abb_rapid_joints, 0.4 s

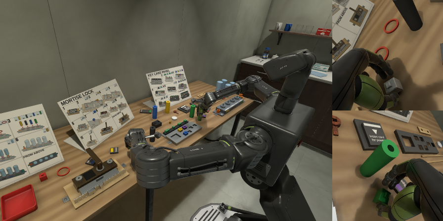R joints 92 44 -110 106 51 -84 113, 515 -251 33, 0 0 -100, 73 -68 0, 34, tips 15 23 124, 24 72 125, 6 73 125, -10 40 66, -21 39 59. L joints 99 67 -119 99 86 -32 6, 510 320 31, 0 -1 -100, -89 46 0, 34, tips 15 -23 124, 24 -71 125, 6 -72 125, -10 -40 66, -22 -39 60. Torso joints 363. Base. Camera -67 739 703, 59 -64 -50, -70 -71 7
T_ROB_R: MoveAbsJ [92.1,44.5,-110.1,106.3,50.7,-84.3,113.0], vmax, fine, tool0;
T_ROB_R: g_MoveTo 34.4;
T_ROB_R: Set_thumb [15.5,23.1,124.1];
T_ROB_R: Set_index [23.8,72.3,125.3];
T_ROB_R: Set_middle [6.1,72.8,124.8];
T_ROB_R: Set_ring [-9.9,40.2,65.6];
T_ROB_R: Set_little [-21.1,39.4,59.2];
T_ROB_L: MoveAbsJ [98.7,67.5,-118.9,99.3,86.2,-31.7,6.3], vmax, fine, tool0;
T_ROB_L: g_MoveTo 33.8;
T_ROB_L: Set_thumb [14.9,-22.5,124.4];
T_ROB_L: Set_index [23.5,-71.0,125.5];
T_ROB_L: Set_middle [6.0,-71.7,125.0];
T_ROB_L: Set_ring [-9.9,-40.0,66.2];
T_ROB_L: Set_little [-21.7,-38.7,59.7];
Set_torso [362.7];
Set_base [0.0,0.0,0.0];

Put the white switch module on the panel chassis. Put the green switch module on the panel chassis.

T_ROB_R: MoveAbsJ [91.9,44.5,-110.1,106.2,50.5,-84.2,113.1], vmax, fine, tool0;
T_ROB_R: g_MoveTo 19.0;
T_ROB_R: Set_thumb [15.3,31.5,124.0];
T_ROB_R: Set_index [23.8,61.1,125.4];
T_ROB_R: Set_middle [6.1,61.3,124.7];
T_ROB_R: Set_ring [-9.9,40.0,66.9];
T_ROB_R: Set_little [-20.8,39.4,59.3];
T_ROB_L: MoveAbsJ [98.5,67.5,-118.9,99.3,86.0,-31.5,6.4], vmax, fine, tool0;
T_ROB_L: g_MoveTo 14.7;
T_ROB_L: Set_thumb [14.9,-34.5,124.4];
T_ROB_L: Set_index [23.5,-59.1,125.5];
T_ROB_L: Set_middle [6.0,-60.7,125.0];
T_ROB_L: Set_ring [-9.9,-40.0,66.3];
T_ROB_L: Set_little [-21.6,-38.6,59.7];
Set_base [-0.1,0.0,0.0];
